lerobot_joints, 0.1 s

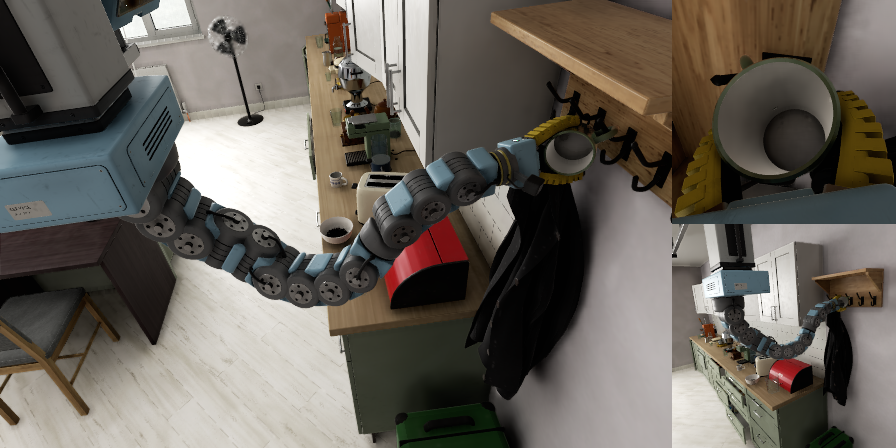R joints 93 18 11 23 31 -17 -115, 34 -806 1640, 10 -99 8, -35 -11 -93, 74. Torso joints 573. Base. Camera -602 -360 2041, 79 1 -62, -8 -99 -11
{"j1.pos": 92.8, "j2.pos": 17.6, "j3.pos": 10.5, "j4.pos": 23.4, "j5.pos": 31.0, "j6.pos": -17.3, "j7.pos": -115.5, "grip.pos": 81, "t1.pos": 572.5, "forward.pos": 0.0, "left.pos": 0.0, "turn_left.pos": 0.0}

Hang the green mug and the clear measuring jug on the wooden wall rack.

{"j1.pos": 94.9, "j2.pos": 17.8, "j3.pos": 10.1, "j4.pos": 22.9, "j5.pos": 37.3, "j6.pos": -17.4, "j7.pos": -122.7, "grip.pos": 70, "t1.pos": 572.6, "forward.pos": 0.2, "left.pos": 0.0, "turn_left.pos": 0.0}
